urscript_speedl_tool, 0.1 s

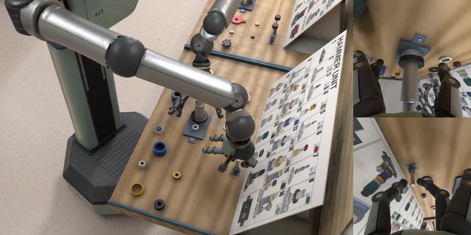R 182 1074 690, 10 98 18, -85 -1 53, 20, tips 0 -20 145, 23 102 129, 0 18 147, -23 103 129. L 75 1100 900, -1 84 -54, 100 -1 -4, 124, tips 0 70 147, 23 -99 133, 0 -72 147, -23 -99 133. Camera 1945, 0 78 62, 100 0 0

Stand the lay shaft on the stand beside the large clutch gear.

speedl(in_tool([0.000, 0.000, 0.000, 0.00, 0.00, 0.00]), a=5) # right
rq_move(214) # right
set_thumb([0.000, 0.000, 0.000]) # right
set_index([0.000, 0.000, 0.000]) # right
set_middle([0.000, 0.000, 0.000]) # right
set_ring([0.000, 0.000, 0.000]) # right
speedl(in_tool([0.000, 0.000, 0.000, 0.00, 0.00, 0.00]), a=5) # left
rq_move(0) # left
set_thumb([0.000, 0.020, -0.003]) # left
set_index([0.000, -0.009, -0.010]) # left
set_middle([0.000, 0.000, 0.000]) # left
set_ring([0.000, -0.009, -0.010]) # left
